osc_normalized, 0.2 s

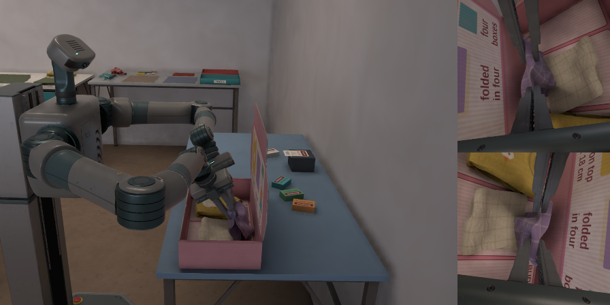R 605 -111 104, 47 30 -83, 87 2 49, 13. L 605 -31 104, 44 -48 -76, -87 -2 -49, 3. Base. Camera 588 -1297 752, 0 94 -34, 100 1 3

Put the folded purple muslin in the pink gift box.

[-0.056, 0.010, -0.048, 0.005, 0.066, 0.000, 0.89, -0.062, 0.004, -0.042, 0.000, 0.079, 0.001, 1.00, 0.000, 0.000, 0.000]
